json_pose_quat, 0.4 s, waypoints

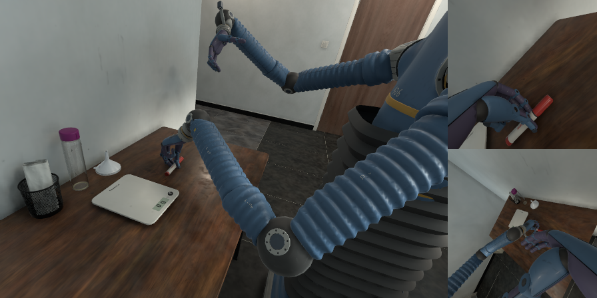R 670 -84 440, -75 61 -25, 58 42 -70, 116, tips 15 -27 139, 23 111 142, 6 111 142, -11 112 137. L 780 128 15, -1 0 -100, -100 1 1, 14, tips 15 -24 144, 24 -54 142, 7 -53 143, -9 -36 58. Camera 387 824 521, 24 -85 -46, -94 -33 12
{"right": {"position": [0.670, -0.084, 0.440], "rotation": [0.610, -0.538, -0.581, 0.039], "gripper": 0.116, "thumb": [0.015, -0.027, 0.139], "index": [0.023, 0.111, 0.142], "middle": [0.006, 0.111, 0.142], "ring": [-0.011, 0.112, 0.137]}, "left": {"position": [0.780, 0.128, 0.015], "rotation": [0.003, 0.705, -0.709, -0.001], "gripper": 0.014, "thumb": [0.015, -0.024, 0.144], "index": [0.024, -0.054, 0.142], "middle": [0.007, -0.053, 0.143], "ring": [-0.009, -0.036, 0.058]}}

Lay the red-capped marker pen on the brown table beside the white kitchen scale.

{"right": {"rotation": [0.609, -0.539, -0.581, 0.040]}, "left": {"position": [0.780, 0.128, 0.014], "gripper": 0.017, "thumb": [0.015, -0.023, 0.144], "index": [0.024, -0.055, 0.142], "middle": [0.007, -0.054, 0.143]}}
